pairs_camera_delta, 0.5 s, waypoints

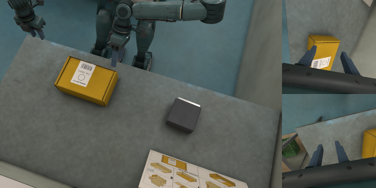R -469 -268 1101, -3 40 92, 95 30 -10, 33. L -98 -141 991, -20 78 60, -27 54 -80, 66. Base. Camera 1080, 0 -32 -95

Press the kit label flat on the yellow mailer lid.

R: position x=+0 y=+0 z=+0 | L: position x=-48 y=+17 z=+11 rotation rx=-1.8 ry=-0.4 rz=+0.1 grip=-6 | base forward=+0 left=+0 turn_left=+0.0
